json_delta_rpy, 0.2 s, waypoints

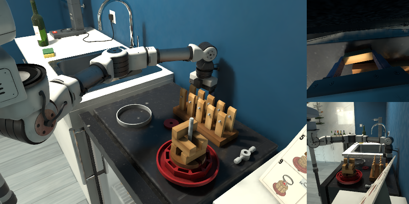R 907 -3 26, 0 0 -100, 2 -100 0, 79. Base. Camera 175 -510 568, 56 63 -54, 75 -67 0

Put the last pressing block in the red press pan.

{"arm": {"position": {"x": -2.3, "y": -2.9, "z": 47.6}, "grip": 0.62}, "base": {"forward": -0.2, "left": 0.2, "turn_left": 0.0}}
